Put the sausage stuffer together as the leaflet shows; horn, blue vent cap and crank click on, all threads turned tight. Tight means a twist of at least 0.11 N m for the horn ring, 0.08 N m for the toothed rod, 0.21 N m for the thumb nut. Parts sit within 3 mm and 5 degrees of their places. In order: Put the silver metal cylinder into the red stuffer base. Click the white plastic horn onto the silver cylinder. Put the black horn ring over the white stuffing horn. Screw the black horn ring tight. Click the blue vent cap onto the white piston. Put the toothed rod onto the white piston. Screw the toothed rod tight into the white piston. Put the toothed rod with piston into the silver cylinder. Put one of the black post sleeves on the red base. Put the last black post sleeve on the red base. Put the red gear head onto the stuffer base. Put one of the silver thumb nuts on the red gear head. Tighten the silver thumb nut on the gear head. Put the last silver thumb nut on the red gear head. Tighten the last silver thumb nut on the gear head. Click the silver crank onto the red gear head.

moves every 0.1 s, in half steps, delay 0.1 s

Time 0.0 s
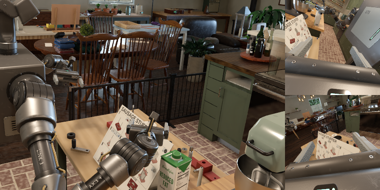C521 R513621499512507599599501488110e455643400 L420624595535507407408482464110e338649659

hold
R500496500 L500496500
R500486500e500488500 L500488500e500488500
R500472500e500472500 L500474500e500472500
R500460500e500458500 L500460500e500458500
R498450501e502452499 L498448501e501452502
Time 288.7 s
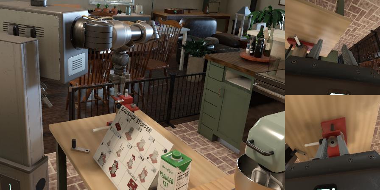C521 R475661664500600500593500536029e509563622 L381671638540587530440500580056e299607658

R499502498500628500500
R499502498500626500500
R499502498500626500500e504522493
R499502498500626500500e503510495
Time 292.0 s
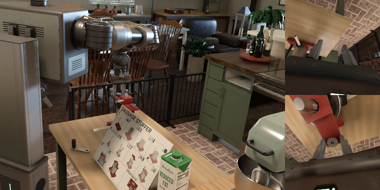C521 R475662664500600500417500444041e509564622 L381671638540587530440500580056e299607659

R500500500500372500500
R502500499500374500500
R500498500500374500500e486466508
R500500500500374500500
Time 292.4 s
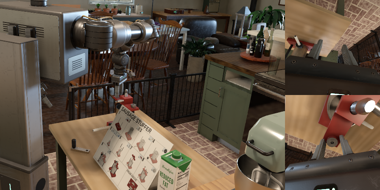C521 R475662664500600500486500401041e507558624 L381671638540587530440500580056e299607659

R500498500500372500500
R501500498500372500500e493484504
R500498500500372500500e497492503
R500500500500374500500e500502500
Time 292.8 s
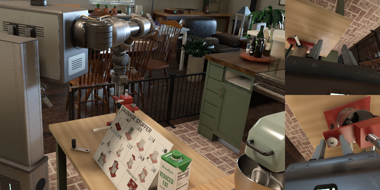C521 R475662664500600500565500424041e505554625 L381671638540587530440500580056e299606659

R500500500500374500500e499502498
R500500500501374502500e504500499
R500500500501372502500e499496498
R500500500500374500500e501500502
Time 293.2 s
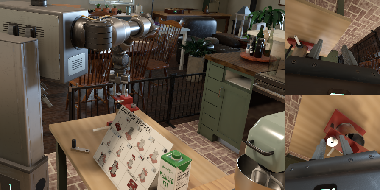C521 R475662664500600500600500497041e505554625 L381671638540587530440500580056e299607659

R500500500500374500500e499504498
R500500500500374500500e501500502
R500498500500372500500e499500498
R500500500500374500500e499498502
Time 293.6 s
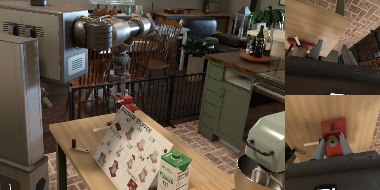C521 R475662664500600500569500572041e505554625 L381671638540587530440500580056e299606659

R500500500500378500500e498500499
R500500500500396500500e501500502
R500500500500422500500e504508501
R502500499500456500500
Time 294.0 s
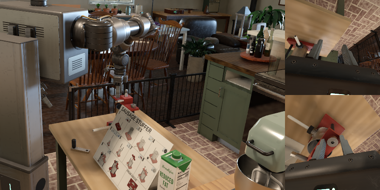C521 R475662664500600500502500600041e505554625 L381671638540587530440500580056e299607659

R502500499500482500500
hold
hold
hold
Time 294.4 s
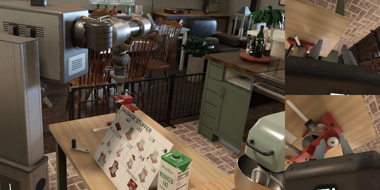C521 R475662664500600500488500599041e505554625 L381671638540587530440500580056e299607659

R498500501500500500460
hold
hold
hold
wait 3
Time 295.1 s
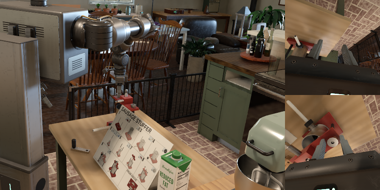C521 R475662664500600500488500599035e505554625 L381671638540587530440500580056e299607659

hold
hold
hold
R501498498500512500500
R501498498500534500500
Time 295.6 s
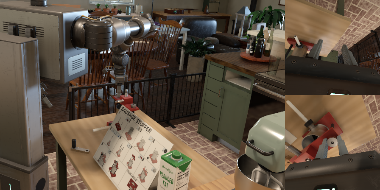C521 R475662664500600500489500599027e505554625 L381671638540587530440500580056e299607659

R499498498500566500500
R499498498500598500500
R499498498500618500500
R499498498500626500500
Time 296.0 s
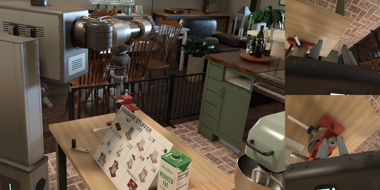C521 R475662664500600500536500593027e507559624 L381671638540587530440500580056e299607659

R499498498500626500500
R499500498500628500500
R499500498500628500500
R499500498500628500500
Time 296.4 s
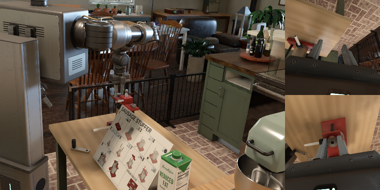C521 R475662664500600500593500536027e509565622 L381671638540587530440500580056e299606659

R499500498500628500500
R499500498500626500500e506516492
R499500498502626499500e503506497
R499500498500626500500e502492499
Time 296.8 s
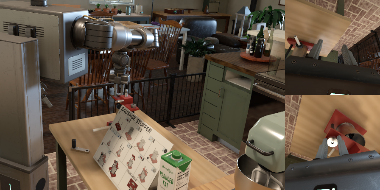C521 R475662664500600500589500455027e510569621 L381671638540587530440500580056e299606659

R499500498500626500500
R499500498500626500500e500498500
R499500498500626500500
R499500498500626500500e500498500
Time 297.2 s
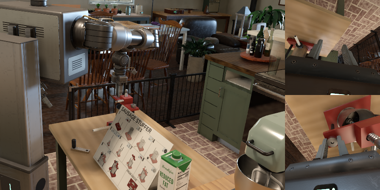C521 R475662664500600500527500404027e510569621 L381671638540587530440500580056e299606659

R499500498500628500500e500502500
R499500498500626500500e499494502
R499500498500626500500e500500500
R499500498500626500500e500496500
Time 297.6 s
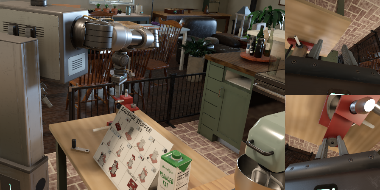C521 R475662664500600500446500416027e510569621 L381671638540587530440500580056e299606659

R499500498500628500500 Le495502497
R499500498500626500500e500502500
R499500498500614500500
R499500498500592500500e501504498
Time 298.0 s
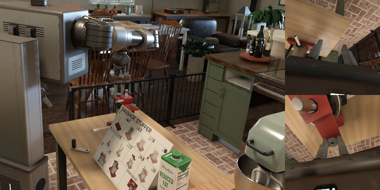C521 R475662664500600500401500483027e510569621 L381671638540587530440500580056e299606658

R499500498500560500500
R499500498500530500500
hold
hold
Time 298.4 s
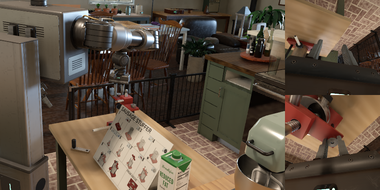C521 R475662664500600500402500519027e510570620 L381671638540587530440500580056e299606659

hold
R499500498500498500514
hold
hold
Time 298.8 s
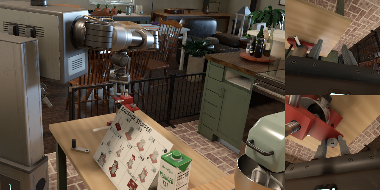C521 R475662664500600500402500519041e510571620 L381671638540587530440500580056e299606659

R502498499
R502498499500488500500
R500498500500466500500
R500500500500434500500
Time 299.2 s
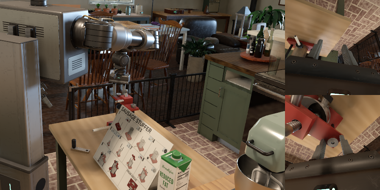C521 R475662664500600500401500510041e510570620 L381671638540587530440500580056e299606659

R498500501500404500500
R500500500500384500500e493470510
R500498500500374500500
R500498500500372500500
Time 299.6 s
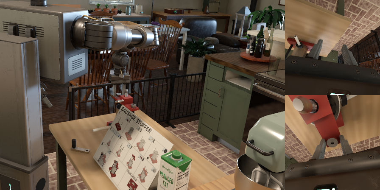C521 R475662664500600500418500443041e509565622 L381671638540587530440500580056e299606659

R500500500500374500500
R500500500500374500500e488466510
R500500500500374500500
R500500500500374500500
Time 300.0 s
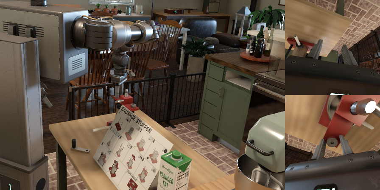C521 R475662664500600500487500401041e507559624 L381671638540587530440500580056e299606659

R500500500500374500500
R500498500500374500500
R500500500500374500500e489482505
R500500500500374500500e493490504
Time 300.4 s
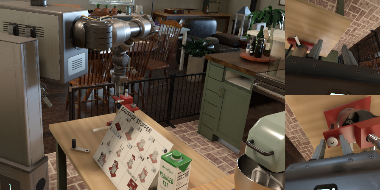C521 R475662664500600500565500424041e505555625 L381671638540587530440500580056e299607658

R500500500500376500500e497494503
R500498500500374500500e501500502
R502500499500374500500e504504499
R502500499500374500500e500498500
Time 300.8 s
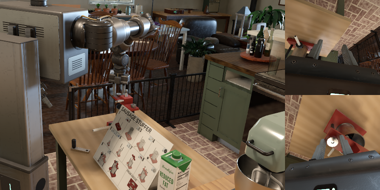C521 R475662664500600500600499497041e505554625 L381671638540587530440500580056e299606659

R500500500500374500500e501500502
R498498501500372500500
R500500500500372500500e502502501
R500500500500372500500e504506501
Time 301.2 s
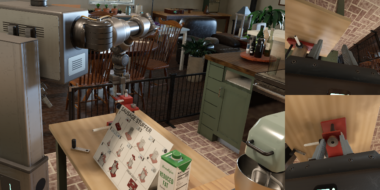C521 R475662664501600500569499572041e504553625 L381671638540587530440500580056e299607658

R499500498498372501500
R502500499498386501500e500502500
R500498500500408500500 Le499500498
R500500500500440500500
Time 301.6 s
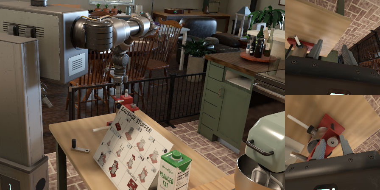C521 R475662664500600500502500600041e504554625 L381671638540587530439500580056e298607658

R500498500500470500500
hold
hold
hold
R500498500500500500460
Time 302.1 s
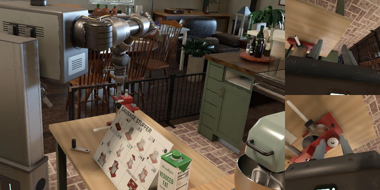C521 R475662664500600500488500599041e504553626 L381671638540587530440500580056e299606659

hold
hold
hold
R499500498500512500500
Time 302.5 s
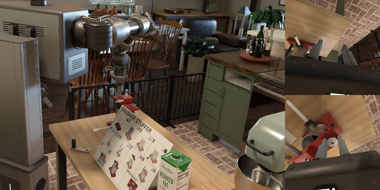C521 R475662664500600500488500599029e504553626 L381671638540587530440500580056e299606659

R499500498500536500500
R499500498500568500500
R499500498500598500500
R499500498500616500500
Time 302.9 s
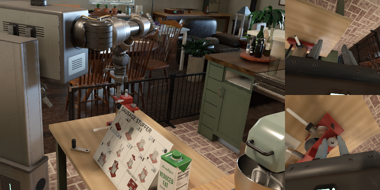C521 R475662664500600500518500598029e505556625 L381671638540587530440500580056e299606659

R499500498500626500500
R499500498500628500500
R499500498500628500500
R499500498500626500500
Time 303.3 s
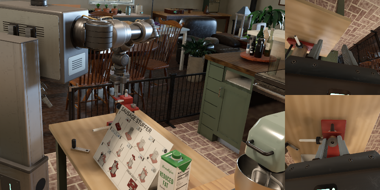C521 R475662664500600500584500554029e508562623 L381671638540587530440500580056e299606659

R499500498500626500500
R499500498500628500500
R499500498500628500500
R499500498500626500500e505512494
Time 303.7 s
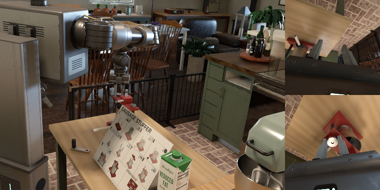C521 R475662664500600500596500473029e510568621 L381671638540587530440500580056e299606659

R499500498500626500500
R499500498499626498500e498498501
R499500498499628498500e498500501
R501500498499616498500e497496503
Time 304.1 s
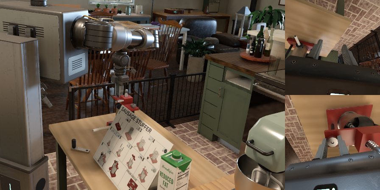C521 R475662664500600500545500411029e510569621 L381671638540587530440500580056e299606659

R501500498499592498500e497498503
R501500498500560500500
R501500498500530500500
hold
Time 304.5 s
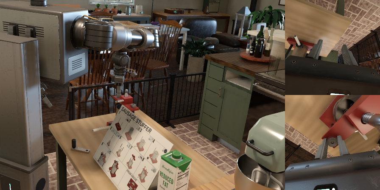C521 R475662664500600500491500400029e510569620 L381671638540587530440500580056e299606659

hold
hold
R499500498500510500500
R499500498500522500500
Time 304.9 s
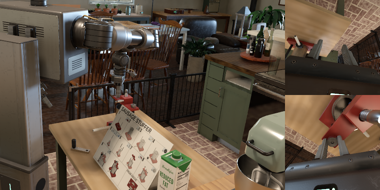C521 R475662664500600500487500401029e510569620 L381671638540587530440500580056e299606659

R499500498500530500500
R501500498500532500500e499496502
R501500498500532500500e496486507
R501500498500532500500
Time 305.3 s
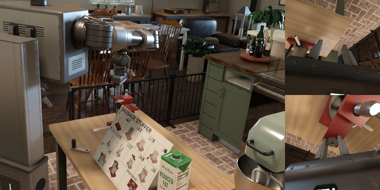C521 R475662664500600500467500406029e510569621 L381671638540587530440500580056e299606659

R501500498500532500500
R501500498500530500500
R501500498500530500500
R501500498500532500500
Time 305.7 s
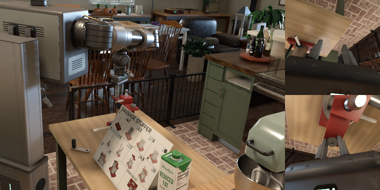C521 R475662664500600500449500414029e510569620 L381671638540587530440500580056e299607658

R501500498500532500500
R499500498500532500500e495496506
R499500498500526500500
R499500498500518500500
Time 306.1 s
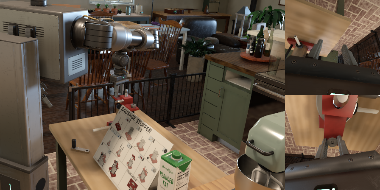C521 R475662664500600500433500426029e510569621 L381671638540587530440500580056e299606658

R499500498500512500500e499492502
R499500498500510500500
R499500498500512500500
R499500498500512500500
